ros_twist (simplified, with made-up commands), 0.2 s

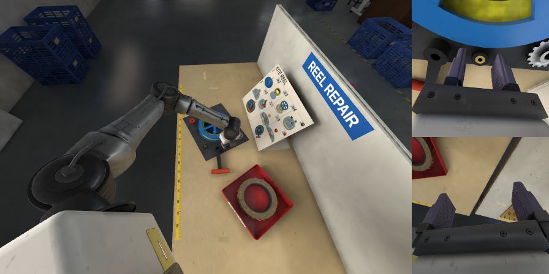R 400 -340 361, 0 0 -100, 0 -100 0, 94. L 517 261 33, 0 0 -100, 97 -23 0, 42. Head 52 60. Camera 200 52 741, 30 39 -87, 79 -61 0

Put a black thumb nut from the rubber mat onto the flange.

right_twist: {linear: {x: 0.000, y: 0.000, z: 0.000}, angular: {x: 0.00, y: 0.00, z: 0.00}}
right_gripper: {position: 0.094}
left_twist: {linear: {x: -0.003, y: 0.002, z: -0.052}, angular: {x: 0.00, y: 0.00, z: 0.00}}
left_gripper: {position: 0.042}
head: {pan: 0.00, tilt: 0.00}
